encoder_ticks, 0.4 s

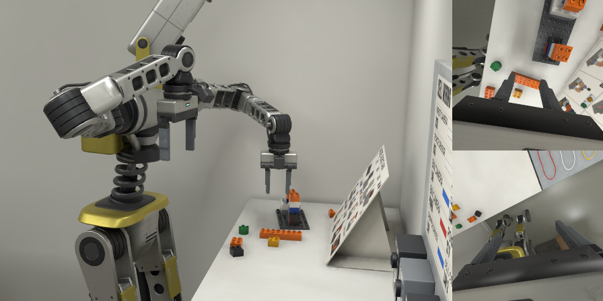R joints 113 68 -78 134 -60 107 -109, 270 -240 370, 0 0 -100, 0 -100 0, 110. L joints 41 82 -57 126 -104 82 -25, 315 333 137, -1 1 -100, 93 37 0, 50. Torso joints 476. Base. Camera 958 -1530 687, -39 89 -21, 91 41 1
3333,2827,1164,3572,1371,3268,810,110,2516,2977,1403,3485,861,2983,1766,50,476,0,0,2048

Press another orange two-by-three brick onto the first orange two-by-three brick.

3331,2828,1163,3573,1369,3267,810,110,2513,2771,1285,3601,684,3073,2003,50,477,0,0,2048
